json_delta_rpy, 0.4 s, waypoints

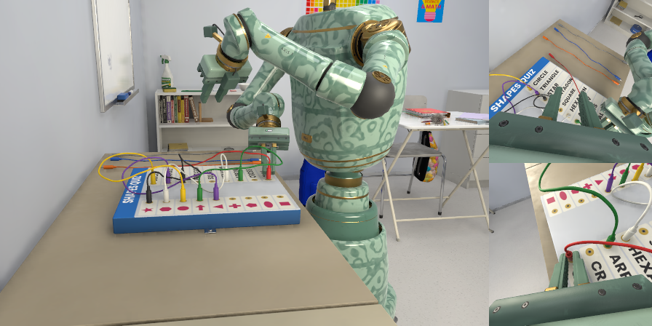R 379 172 61, 31 64 -70, 90 -43 1, 10. L 523 138 252, 10 -69 -71, -99 -14 0, 30. Base. Camera 859 1096 359, -39 -88 -26, -91 40 1

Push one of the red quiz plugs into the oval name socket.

{"right": {"position": {"x": -0.4, "y": 0.5, "z": -12.4}, "rotation": {"roll": -0.3, "pitch": 0.7, "yaw": 0.0}, "grip": 0.00}, "left": {"position": {"x": 0.3, "y": 0.1, "z": -0.2}}, "base": {"forward": -0.1, "left": -0.1, "turn_left": 0.0}}
